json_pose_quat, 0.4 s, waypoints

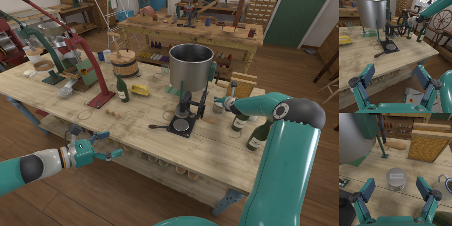R 623 -571 139, 75 -40 -53, -47 -88 0, 96. L 479 46 243, 27 -89 -36, -94 -32 8, 96. Camera 136 -30 697, 65 -26 -72, -37 -93 0
{"right": {"position": [0.623, -0.571, 0.139], "rotation": [0.119, 0.849, -0.211, 0.470], "gripper": 0.096}, "left": {"position": [0.479, 0.046, 0.243], "rotation": [0.355, 0.684, -0.463, 0.439], "gripper": 0.096}}

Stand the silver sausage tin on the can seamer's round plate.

{"right": {"position": [0.666, -0.597, 0.036], "rotation": [0.124, 0.843, -0.217, 0.477]}}
